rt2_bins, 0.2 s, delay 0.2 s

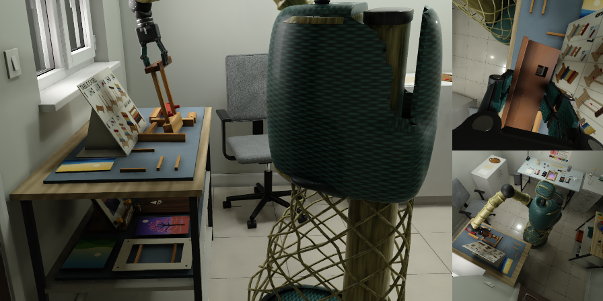R 744 -227 1090, -23 1 -97, 92 32 -22, 60. Base. Camera -242 1325 1347, 39 -86 -33, -92 -40 -2

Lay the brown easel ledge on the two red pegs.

0 124 127 109 128 128 128 142 128 128 128
